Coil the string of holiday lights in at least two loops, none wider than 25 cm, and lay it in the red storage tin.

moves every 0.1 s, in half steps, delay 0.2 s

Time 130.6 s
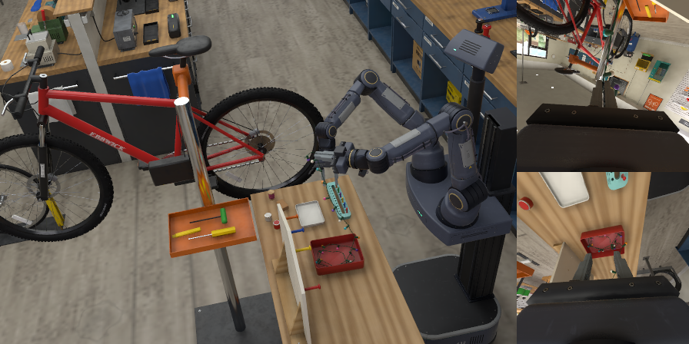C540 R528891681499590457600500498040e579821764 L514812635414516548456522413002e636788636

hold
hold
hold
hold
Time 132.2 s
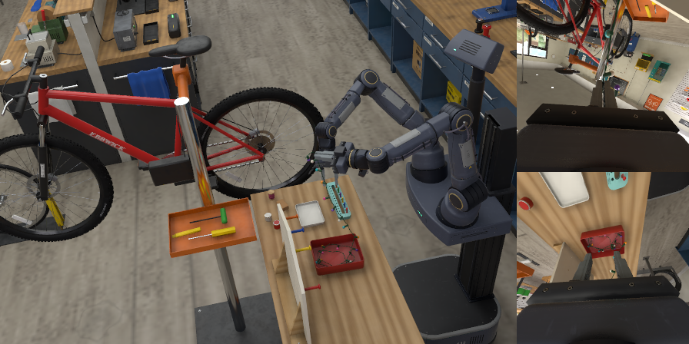C540 R528891681499590457600500498040e579821764 L514812635414516548456522413002e636788636

hold
hold
hold
hold
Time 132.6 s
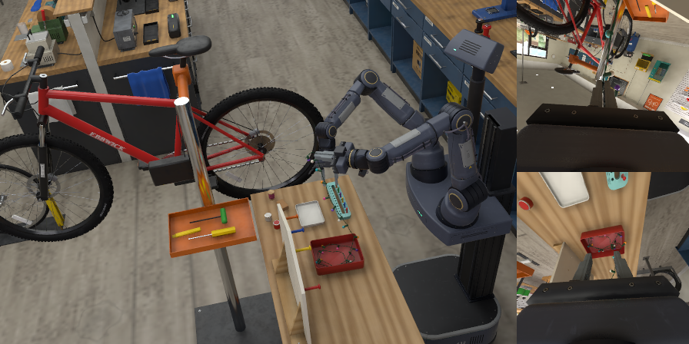C540 R528891681499590457600500498040e579821764 L514812635414516548456522413002e636788636

hold
hold
hold
hold
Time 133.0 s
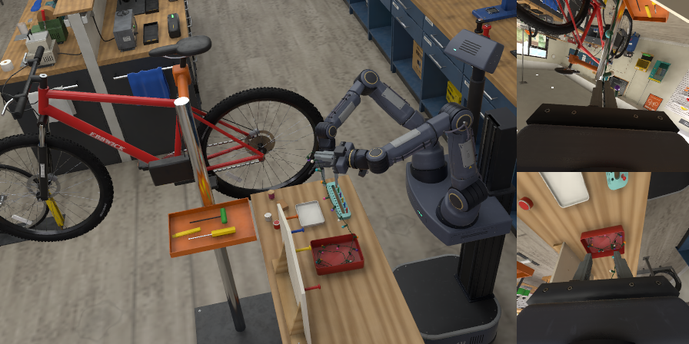C540 R528891681499590457600500498040e579821764 L514812635414516548456522413002e636788636

hold
hold
hold
hold
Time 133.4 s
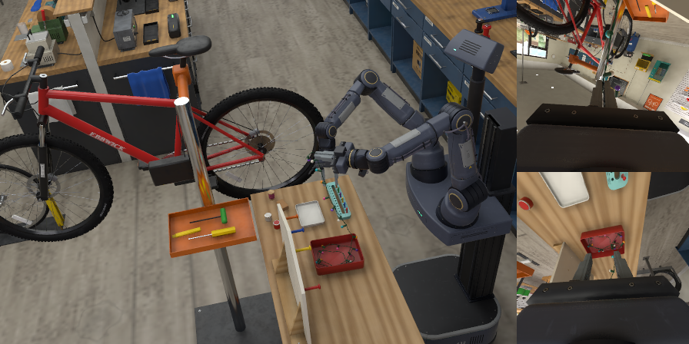C540 R528891681499590457600500498040e579821764 L514812635414516548456522413002e636788636

hold
hold
hold
hold
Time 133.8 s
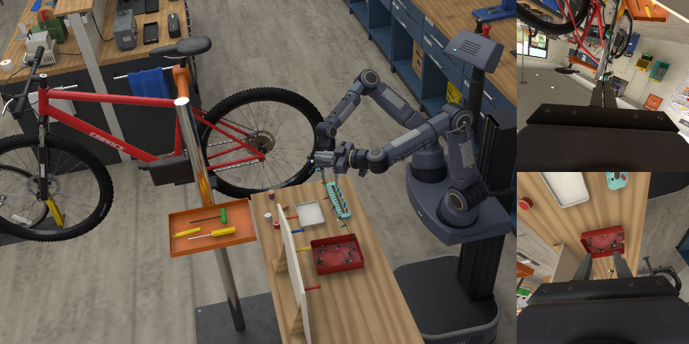C540 R528891681499590457600500498040e579821764 L514812635414516548456522413002e636788636

hold
hold
hold
hold
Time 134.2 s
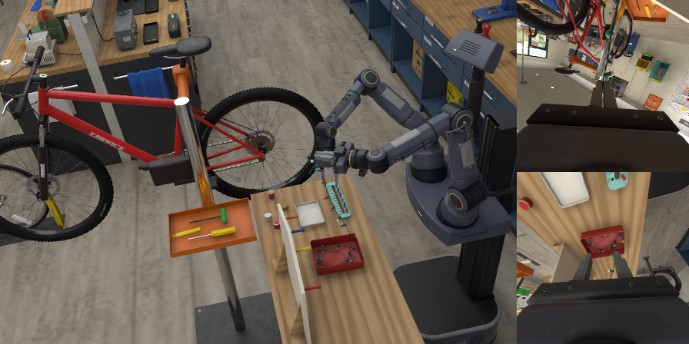C540 R528891681499590457600500498040e579821764 L514812635414516548456522413002e636788636

hold
hold
hold
hold
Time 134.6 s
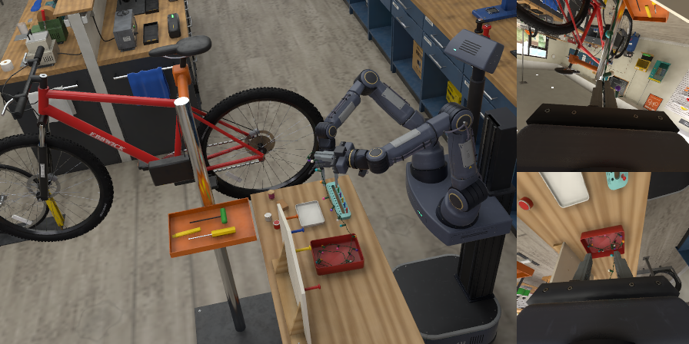C540 R528891681499590457600500498040e579821764 L514812635414516548456522413002e636788636

hold
hold
hold
hold
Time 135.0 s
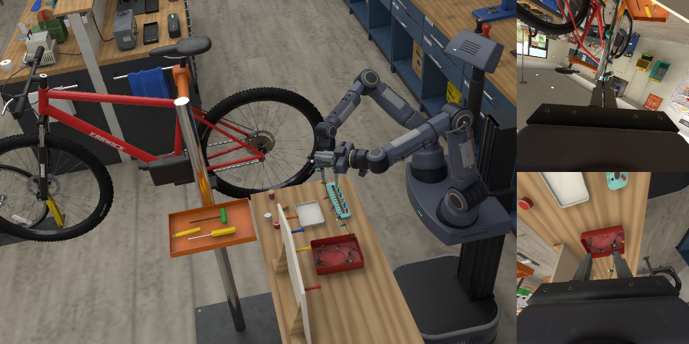C540 R528891681499590457600500498040e579821764 L514812635414516548456522413002e636788636

hold
hold
hold
hold
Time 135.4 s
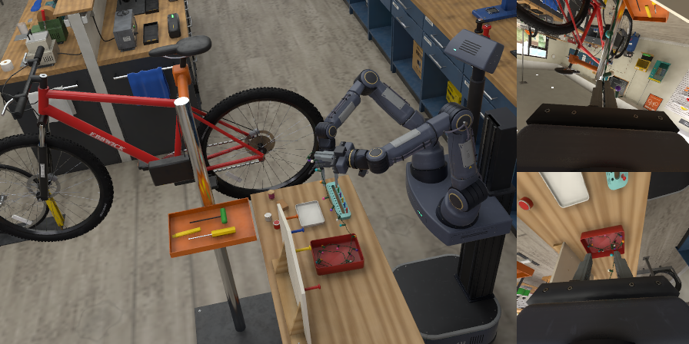C540 R528891681499590457600500498040e579821764 L514812635414516548456522413002e636788636

hold
L501498498
L497504498
L489510498
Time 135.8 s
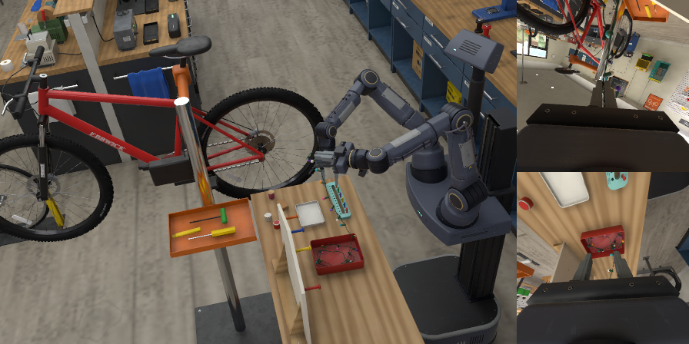C540 R528891681499590457600500498040e579821764 L514812635414516548456522413002e636788636

L480520498497498501500
L475528494495496501500
L477540491493496503500
L484550488493496503500
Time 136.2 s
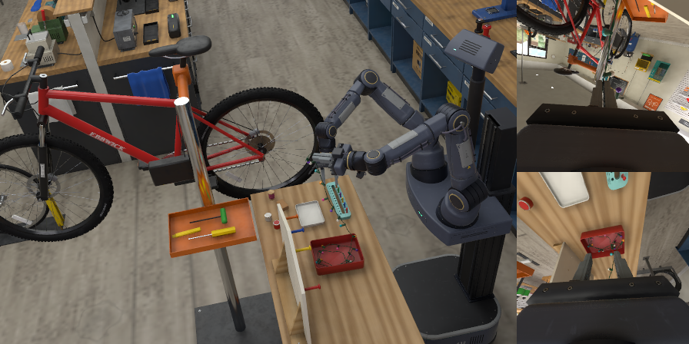C540 R528891681499590457600500498040e579821764 L511814634414517547456521413002e633789637

L493554484495496501500
L499556486495496501500
L503546488496496502500
L503534490496498502500
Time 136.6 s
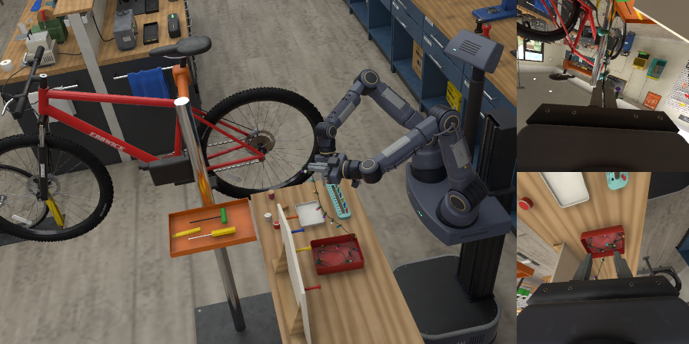C540 R528891681499590457600500498040e579821764 L507824632412517544458517411002e626791639

L504518493
L504506498
hold
hold
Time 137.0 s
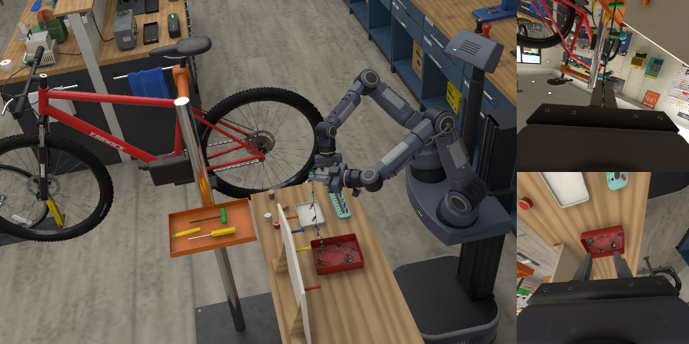C540 R528891681499590457600500498040e579821764 L507832630411517542460514409002e623793640

hold
hold
hold
hold
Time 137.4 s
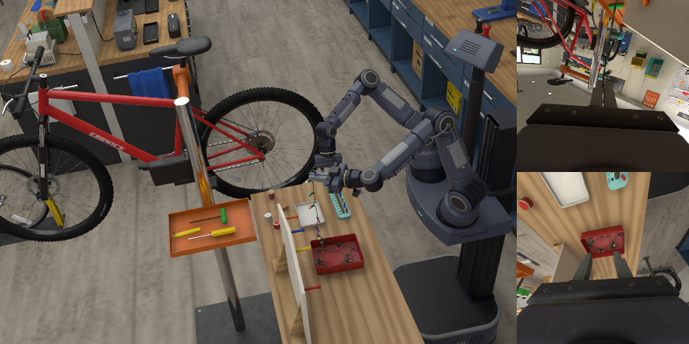C540 R528891681499590457600500498040e579821764 L507832630411517542460514409002e623793640

hold
hold
hold
hold
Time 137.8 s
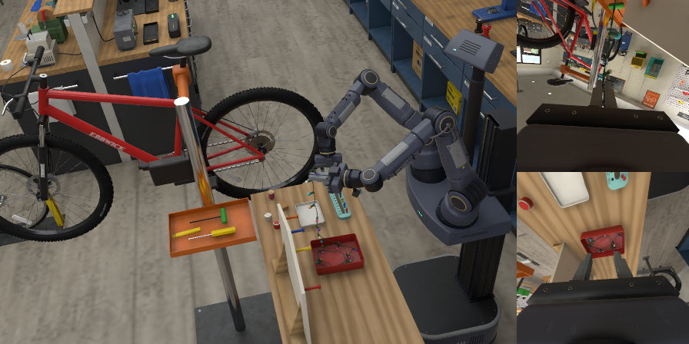C540 R528891681499590457600500498040e579821764 L507832630411517542460514409002e623793640

hold
hold
hold
hold
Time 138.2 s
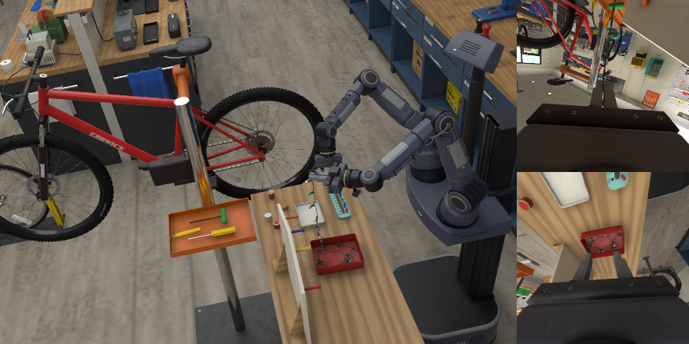C540 R528891681499590457600500498040e579821764 L507832630411517542460514409002e623793640

hold
hold
hold
hold
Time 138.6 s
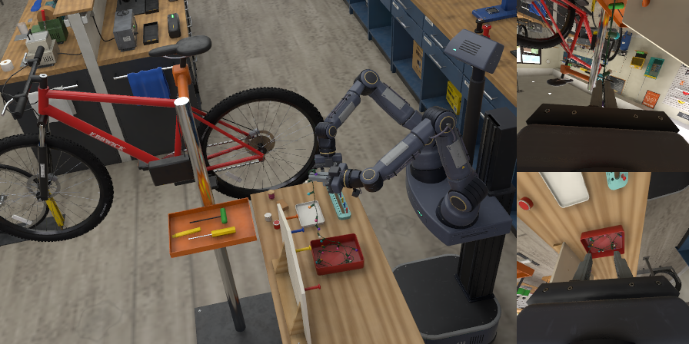C540 R528891681499590457600500498040e579821764 L507832630411517542460514409002e623793640

hold
hold
hold
hold
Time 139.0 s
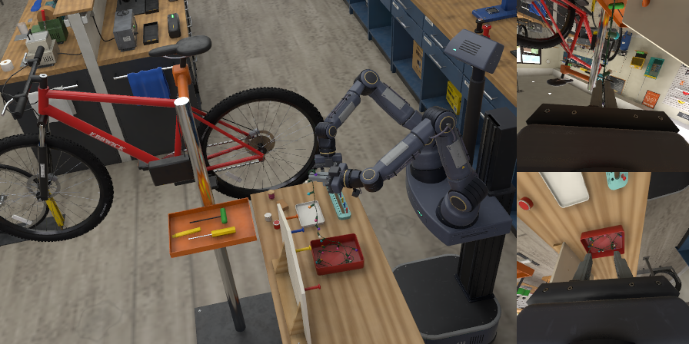C540 R528891681499590457600500498040e579821764 L507832630411517542460514409002e623793640

hold
hold
hold
hold
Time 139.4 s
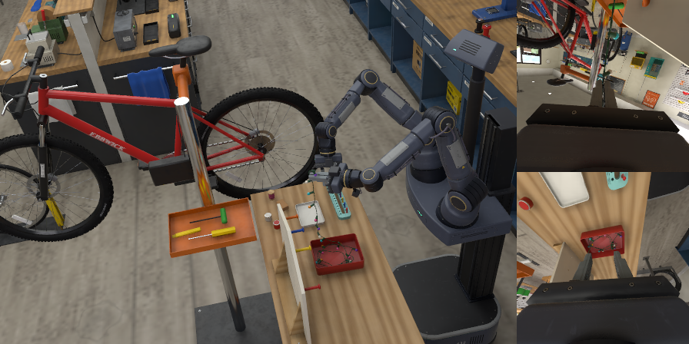C540 R528891681499590457600500498040e579821764 L507832630411517542460514409002e623793640

hold
hold
hold
hold
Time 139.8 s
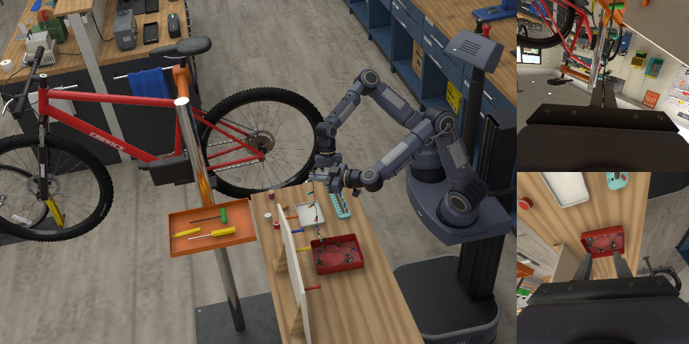C540 R528891681499590457600500498040e579821764 L507832630411517542460514409002e623793640

hold
hold
hold
hold
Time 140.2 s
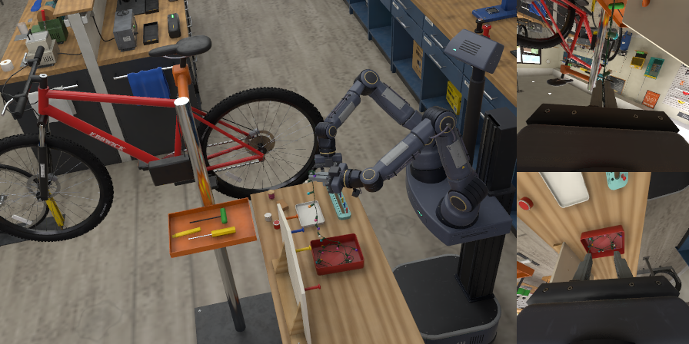C540 R528891681499590457600500498040e579821764 L507832630411517542460514409002e623793640

hold
hold
hold
hold
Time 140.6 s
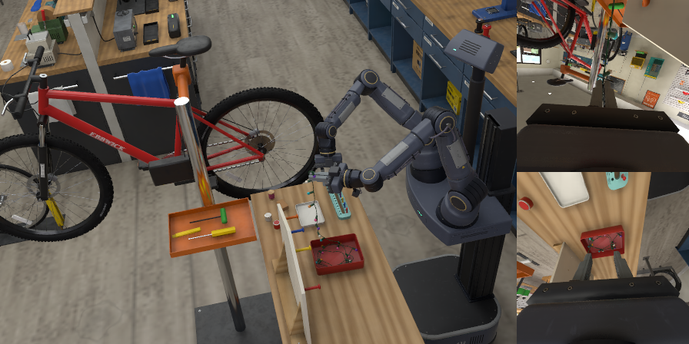C540 R528891681499590457600500498040e579821764 L507832630411517542460514409002e623793640

L508506495502498497500
L514516492506496494500
L522526487508494491500
L525534485510492487500
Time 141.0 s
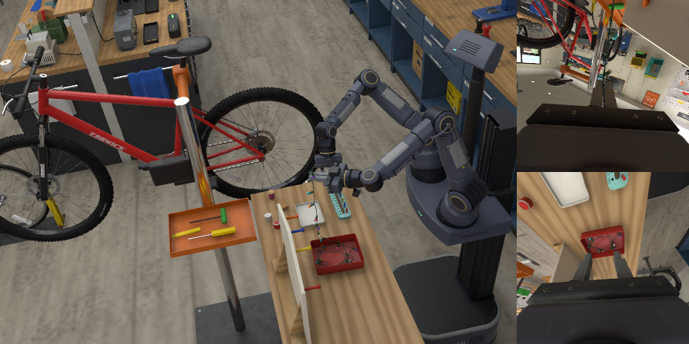C540 R528891681499590457600500498040e579821764 L507833630411518542460515409002e624792640

L530544481512490484500
L534554479514490480500
L531556479516488482500
L530558481516488482500e498500492
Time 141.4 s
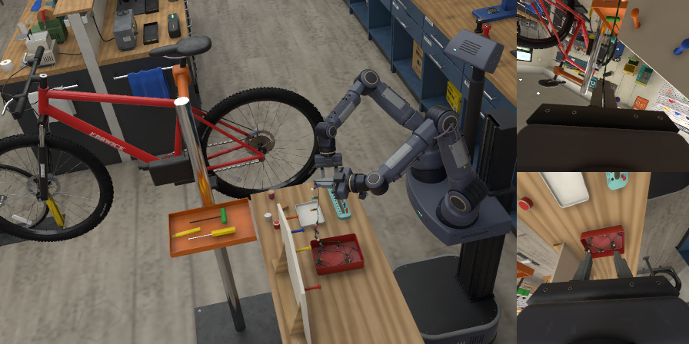C540 R528891681499590457600500498040e579821764 L512840627410523538467524409002e626792639

L531562484515488479500e495500492
L532562486515488479500e493502496
L532562494515488479500e495502501
L534560502515488479500
